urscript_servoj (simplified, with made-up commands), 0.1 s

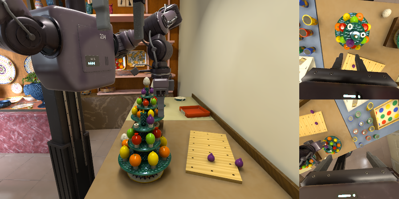R joints -13 146 44 113 -78 56 149, 393 -206 1352, 0 0 -100, 0 -100 0, 110. L joints 115 14 -110 111 -68 18 26, 392 5 1116, 1 0 -100, -34 94 0, 38. Torso joints 870. Base. Camera 562 -474 1290, -39 89 -25, 92 40 -2
right: servoj([-0.2197, 2.5507, 0.7722, 1.9695, -1.3696, 0.9847, 2.5943])
right: rq_move(0)
left: servoj([2.0114, 0.2398, -1.9243, 1.9324, -1.1916, 0.3066, 0.4569])
left: rq_move(168)
set_torso([0.870])
set_base([0.000, 0.000, 0.0000])

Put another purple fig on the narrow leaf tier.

right: servoj([-0.2207, 2.5509, 0.7720, 1.9690, -1.3693, 0.9843, 2.5944])
left: servoj([1.9718, 0.2714, -1.9845, 1.8204, -1.1853, 0.2940, 0.4192])
set_base([0.000, 0.000, -0.0001])
